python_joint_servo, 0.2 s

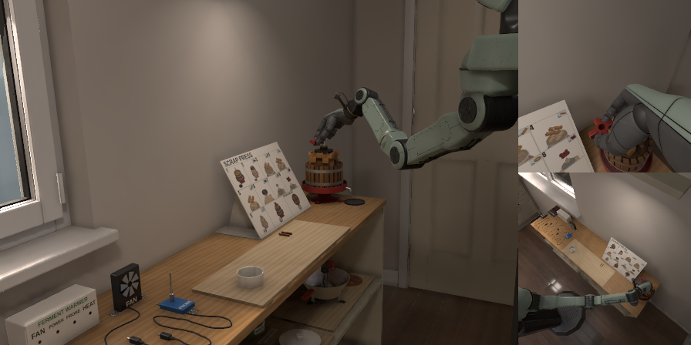R joints 25 58 67 26 -81 25, 869 -211 1072, 31 53 -79, 86 -51 0, 11, tips 20 35 148, 21 77 150, 8 54 76, -14 51 67. Torso joints 543. Camera -533 1279 1408, 75 -63 -22, -65 -76 -4
arm.servo_j([0.440, 1.018, 1.165, 0.455, -1.406, 0.439])
arm.gripper.move(0.011)
arm.move_thumb(0.020, 0.035, 0.148)
arm.move_index(0.021, 0.077, 0.150)
arm.move_middle(0.008, 0.054, 0.076)
arm.move_ring(-0.014, 0.051, 0.067)
torso.move(0.543)

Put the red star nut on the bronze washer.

arm.servo_j([0.471, 1.106, 0.998, 0.436, -1.313, 0.430])
arm.gripper.move(0.000)
arm.move_thumb(0.021, 0.051, 0.144)
arm.move_index(0.023, 0.061, 0.145)
arm.move_middle(0.008, 0.053, 0.077)
